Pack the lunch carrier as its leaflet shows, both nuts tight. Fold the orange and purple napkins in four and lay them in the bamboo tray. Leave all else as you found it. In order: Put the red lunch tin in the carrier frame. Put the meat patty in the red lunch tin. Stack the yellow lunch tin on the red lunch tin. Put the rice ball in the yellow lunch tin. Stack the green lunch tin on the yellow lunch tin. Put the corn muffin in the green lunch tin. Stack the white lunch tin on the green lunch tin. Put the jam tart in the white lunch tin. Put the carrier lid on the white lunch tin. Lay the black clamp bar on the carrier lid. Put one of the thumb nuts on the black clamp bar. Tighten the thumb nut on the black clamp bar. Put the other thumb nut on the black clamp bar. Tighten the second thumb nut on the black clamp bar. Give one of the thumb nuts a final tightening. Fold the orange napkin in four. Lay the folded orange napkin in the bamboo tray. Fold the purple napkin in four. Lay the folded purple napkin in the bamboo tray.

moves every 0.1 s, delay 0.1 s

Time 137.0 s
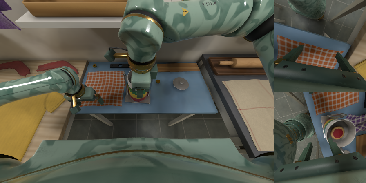C561 R505579295500600500502500600052e575524309 L438619297500600500400500493110e373557265

R542503498500501500495
R547505502500500500496
R548509507
R547514512
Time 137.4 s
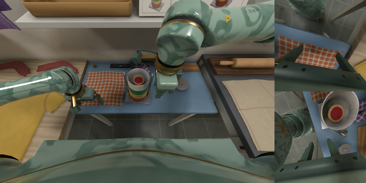C561 R520580295499600500503500600045e593526304 L438619297500600500400500493110e373557265

R544518515
R539523519
R536527522500500499500
R535529523
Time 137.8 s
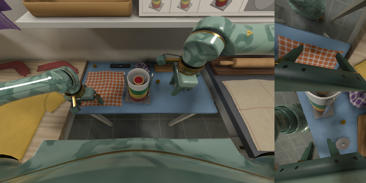C561 R541590303499600500503500600045e612530292 L438619297500600500400500493110e373557265

R534529523
R531527522
R528524523
R523520523
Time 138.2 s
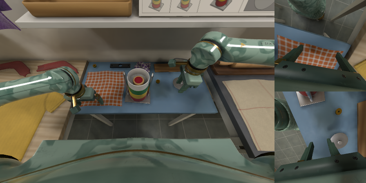C561 R556603313499600499503501600045e620535284 L438619297500600500400500493110e373557265

R519518523
R517516523
R516516523
R516516523
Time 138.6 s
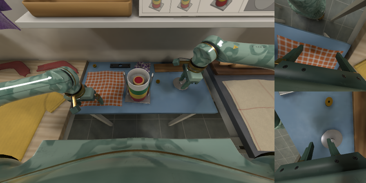C561 R564611323499600499503501600045e622538282 L438619297500600500400500493110e373557265

R516516522
R513513518
R509508513
R505504506
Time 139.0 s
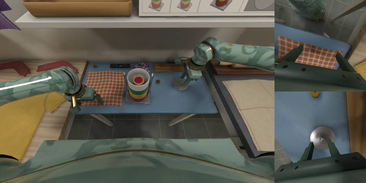C561 R570617332499600499503501600045e620541284 L438619297500600500400500493110e373557265

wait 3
R500499500
hold
hold
R500501500
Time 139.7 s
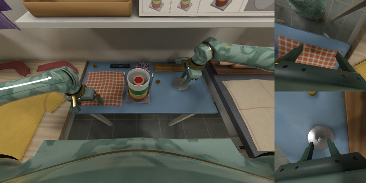C561 R571618333500600500503500600045e620541284 L438619297500600500400500493110e373557265

R500504500
R500507500
R500508500
R500509500
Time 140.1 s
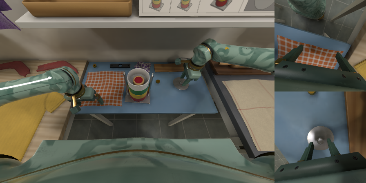C561 R571620333500600500503500600045e620542284 L438619297500600500400500493110e373557265

R501509500
R501507500
R500505500
R500503500500500499500
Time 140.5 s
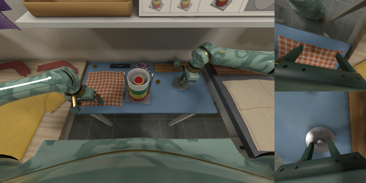C561 R572623333500600500503500600045e619544285 L438619297500600500400500493110e373557265

hold
hold
R500499500500500500495
hold
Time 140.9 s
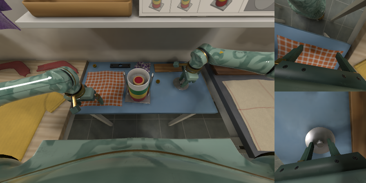C561 R572625334500600500503500600045e619544285 L438619297500600500400500493110e373557265

R500500500501500500495
R500500499
R500499499500500500495
hold
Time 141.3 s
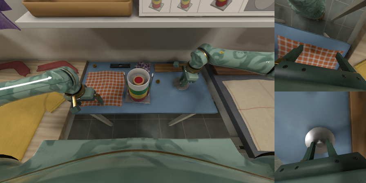C561 R572625334500600500502500600035e619544285 L438619297500600500400500493110e373557265

R500500500500500500495
hold
R500500499500500500495
hold
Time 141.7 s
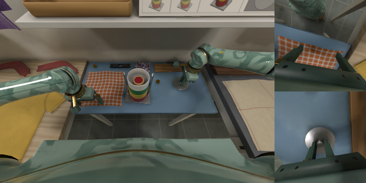C561 R572625334500600500502500600025e619544285 L438619297500600500400500493110e373557265

R500500499500500500495
hold
R500499500500500500495
R500499500500500500504
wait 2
R500496499
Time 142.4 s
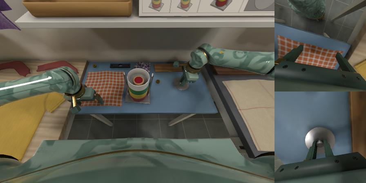C561 R572625334500600500502500600023e619544285 L438619297500600500400500493110e373557265

R500492499
R500488498
R498485496500500501500
R494481491
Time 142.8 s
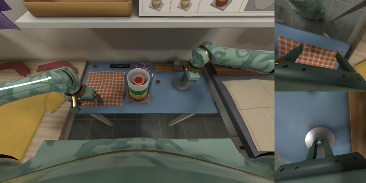C561 R572622333500600500502500600023e620543284 L438619297500600500400500493110e373557265

R490479484
R485477478
R480477473500500500500
R478477472
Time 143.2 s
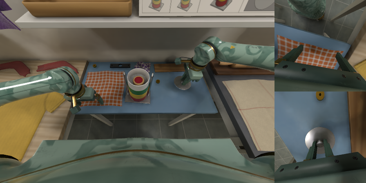C561 R567613327500600500503500600023e622539282 L438619297500600500400500493110e373557265

R478477472
R476475473
R474473474
R472471476
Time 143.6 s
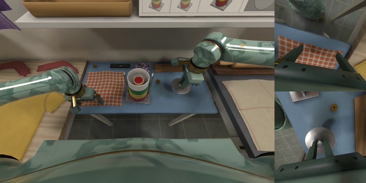C561 R559604316500600501503499600023e622536283 L438619297500600500400500493110e373557265

R470470478
R470469478
R470470478
R467473481
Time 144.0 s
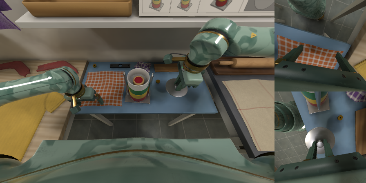C561 R545589304500600501503499600023e616530289 L438619297500600500400500493110e373557265

R464478483
R462483486
R461487489
R462490491
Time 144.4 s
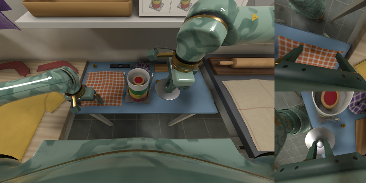C561 R530579297500600501503499600023e602525299 L438619297500600500400500493110e373557265

R463491493
R467494496
R472497500
R474499502500500501500
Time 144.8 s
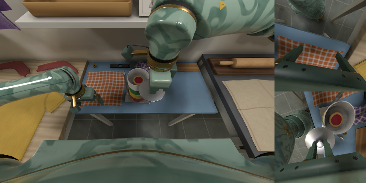C561 R515576294500600500503500600023e584523307 L438619297500600500400500493110e373557265

R475499502
R480499502
R486500501
R493500500
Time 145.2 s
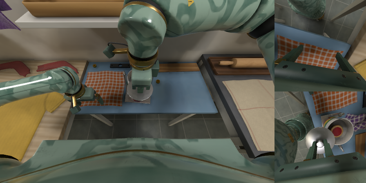C561 R503575295500600500503500600023e574522309 L438619297500600500400500493110e373557265

hold
hold
hold
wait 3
R500499504
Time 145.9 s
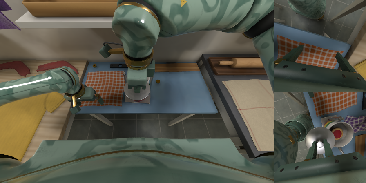C561 R501576295500600500503500600023e572522309 L438619297500600500400500493110e373557265

R501499509
R501500513
R501500516
R501500518
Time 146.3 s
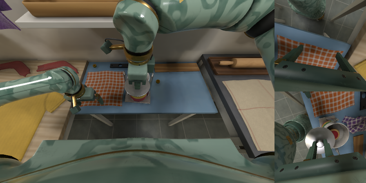C561 R501576300500600500503500600023e573522309 L438619297500600500400500493110e373557265

R502500519
R502500518
R502500518
R501500517
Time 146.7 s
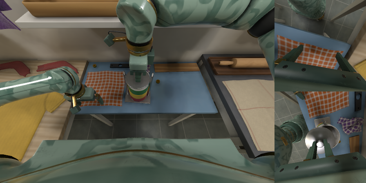C561 R502576307500600500503500600023e574522309 L438619297500600500400500493110e373557265

R501501514500500500500
R501503508
R500505502
R500505499
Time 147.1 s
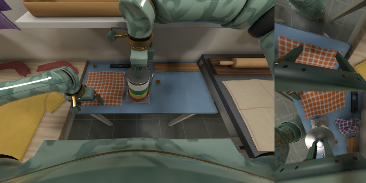C561 R502577314500600500503500600023e575522309 L438619297500600500400500493110e373557265

R500504499
R500504500
R500503500
R500502499
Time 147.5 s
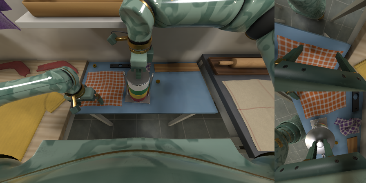C561 R502579314500600500503500600023e574523309 L438619297500600500400500493110e373557265

R500501499
hold
hold
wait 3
R500500500500500500522
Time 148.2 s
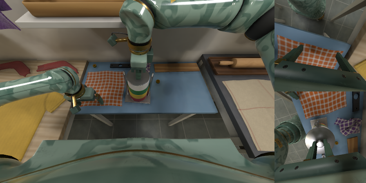C561 R502580314500600500503500600023e574524309 L438619297500600500400500493110e373557265

hold
hold
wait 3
R501498499
R501495499
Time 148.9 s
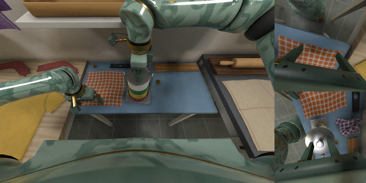C561 R502580314500600500503500600045e574524309 L438619297500600500400500493110e373557265

R500492499
R500489498
R500490492
R500493480
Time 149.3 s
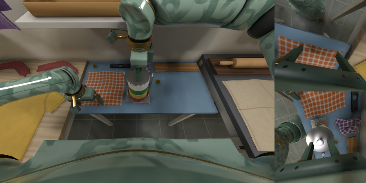C561 R502578313500600500503500600045e575522309 L438619297500600500400500493110e373557265

R500496472
R500498468
R500500471e496504501
R500500478e496504501
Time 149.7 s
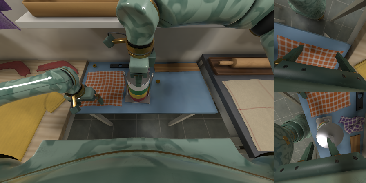C561 R502575302500600500503500600045e574521309 L438619297500600500400500493110e373557265

R500500486e497503501
R500500494
hold
hold
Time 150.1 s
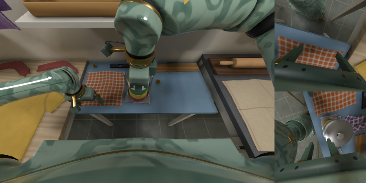C561 R502575296500600500503500600045e573522309 L438619297500600500400500493110e373557265

hold
R507500498 L500499505500504500466
R515501497 L501499511500508500500
R524501497 L502498517500512500500
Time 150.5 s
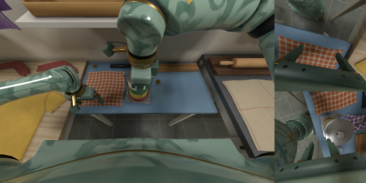C561 R504575296500600500503500600045e575522309 L438618299500600500400500497093e374557266

R530502497500499499500 L503497522500515500500
R532504498500498499500 L502497525500516500500
R533506500500496500500 L502498525501517500500
R534508503500494500500 L502498524501517500500
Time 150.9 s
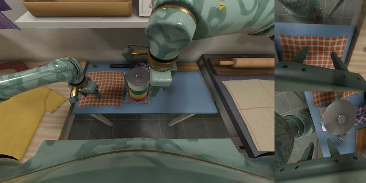C561 R517577295500600500500500600045e587523306 L439617309500600499402500520076e377558270

R534510506500493499500 L503497523500517500500
R533511507500492499500 L505498523500517500500
R532513509500491499500 L506498524501517500500
R529517512500493499500 L509499522501517500500
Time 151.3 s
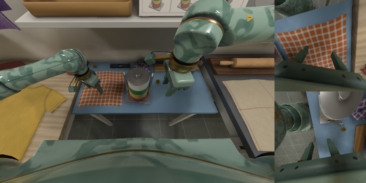C561 R530581297500600500490500600045e603524298 L440617318500600499409500542076e381559276

R524520515500496500500 L511499521500516500500
R521523517500497500500 L511499521500516500500
R519524518500497499500 L511500520501516500500
R518524518501497499500 L512500520501516500500
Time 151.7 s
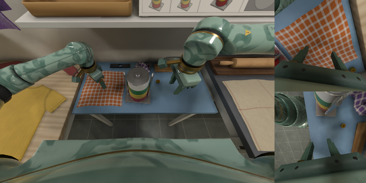C561 R542591305500600499481501598045e612529292 L445617329500600499425501567076e387561283

R517524517501497500500 L512499520501517500500
R515523519500497500500 L512499520501517500500
R511522520500498500500 L512500520500516500500
R501517520501499500500 L512500521500516500500
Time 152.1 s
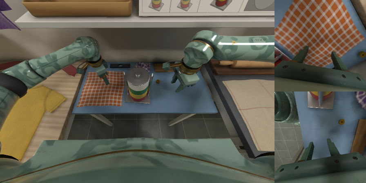C561 R549602313501600499477501597045e616533289 L451617338500600500445500584076e395563289

R493513518 L512499521501517500500
R490510518 L512499521501517500500
R488509518 L512500520501516500500
R487509518 L514501521501514500500
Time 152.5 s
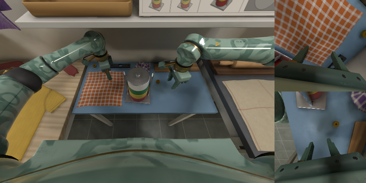C561 R547608322501600500476501597045e612537292 L456617348500600500469500595076e404564295

R487509517 L515501522501512500500
R488509517 L515502522500510500500
R488508517 L516502522500509500500
R488508518 L516502522501509500500
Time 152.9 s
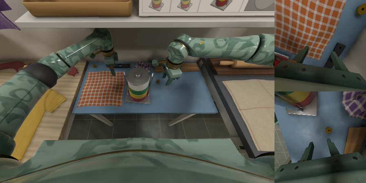C561 R541612330501600500477501597045e605539298 L462618357500600499486501599076e416564300

R488509517 L515503522501508500500
R491507513 L513502518501506500500
R494504510 L509501513501504500500
R496502505 L504500506501503500500
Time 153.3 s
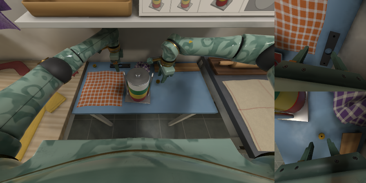C561 R537616336501600500476501597045e598542302 L468619365500600499497501600076e430562304

hold
L500499500
hold
hold
hold
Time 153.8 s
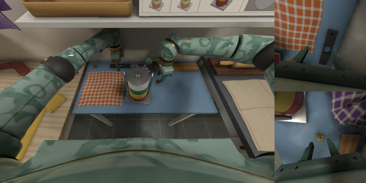C561 R536617337501600500476500597045e596542302 L469619367500600500499500600076e432561305

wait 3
L500499499
hold
hold
L501500500
L501501502500499499500
L500503504
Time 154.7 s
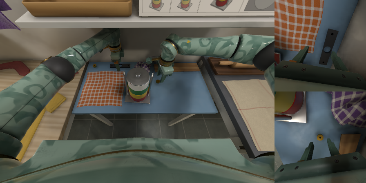C561 R536617337501600500477500597045e596542302 L470619367500600500499500600076e432561305

L500504504
L501504504
L501505503
L500506501
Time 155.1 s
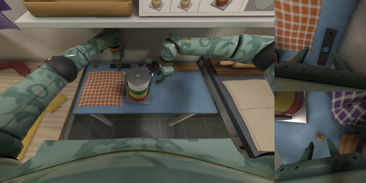C561 R536617337501600500477500597045e596542302 L470621369500600500499500600076e435561305

L500506500
L500506500
L500506499500499500500
L500505499
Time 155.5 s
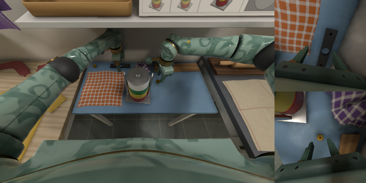C561 R536617337501600500476500597045e596542302 L470624369500600500498500600076e437562305

L500504500
hold
L500500499
hold
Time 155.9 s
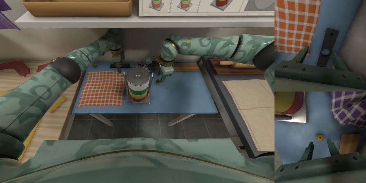C561 R536617337501600500476500597045e596542302 L470626369500600500498500600076e438562305

hold
hold
L500499500500500500493
hold
L500499500501500500493
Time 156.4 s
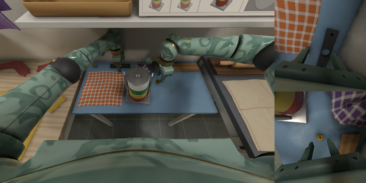C561 R536617337501600500476500597045e596542302 L470626369500600500498500600070e438562305

hold
L500500499500500500493
hold
L500499499500500500493
